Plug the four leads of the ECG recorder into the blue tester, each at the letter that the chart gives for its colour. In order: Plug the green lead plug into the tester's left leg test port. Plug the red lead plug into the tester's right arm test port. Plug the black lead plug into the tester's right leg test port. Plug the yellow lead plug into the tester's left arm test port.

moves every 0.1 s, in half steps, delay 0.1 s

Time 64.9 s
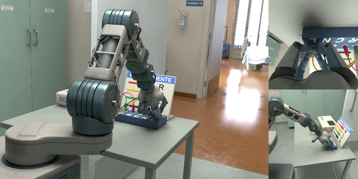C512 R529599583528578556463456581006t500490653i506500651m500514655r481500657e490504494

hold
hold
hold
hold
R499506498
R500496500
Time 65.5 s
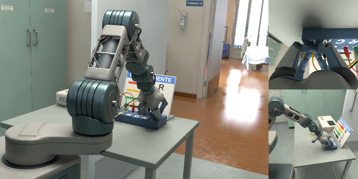C512 R529600583528578555463456582006t500490653i506500651m500514655r481500657e490504494

R500496500
hold
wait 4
Rt500514492i481500486m500472481r533500478
Rt500505497i492500495m500484490r522500488
R501482498t500490503i512500504m500504500r502500498
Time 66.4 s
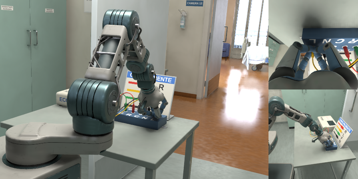C512 R529600583527580554463457582006t500489653i507500651m500514655r481500657e490504494

R499452498t500485504i519500506m500511502r494500500
R497416497m500512502r493500500
R493402488m500510502
R492396483m500504501r497500501
R486394475
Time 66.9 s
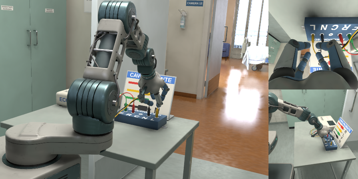C512 R528579580528579554463457582034t500475657i525500657m500527657r474500657e487496484

R479398465m500499500
R472406452501498498500
R467428436507500496500t500494500i507500500m500505500r494500500
R459466421515500492500
R461510426517500491500t500495500
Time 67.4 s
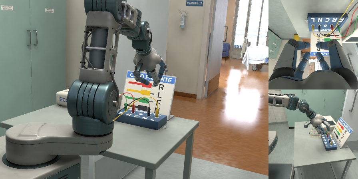C512 R520558566530575559461453579041t500470657i530500657m500530658r470500658e479488461

R474548448515500492500
R485564473510500495500
R493558489
R497540497
R501520498
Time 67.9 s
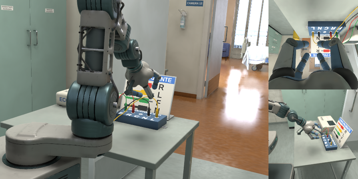C512 R516570558533568565459448575045t500468657i532500657m500532658r468500658e478488457

hold
hold
hold
hold
hold
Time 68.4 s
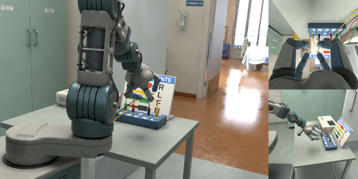C512 R517571558533568565459448575045t500468657i532500657m500532658r468500658e478488457

hold
hold
hold
hold
hold
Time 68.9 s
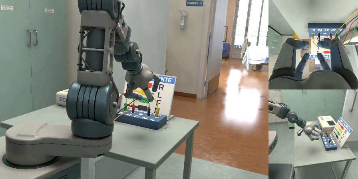C512 R517571558533568565459448575045t500468657i532500657m500532658r468500658e478488457

done
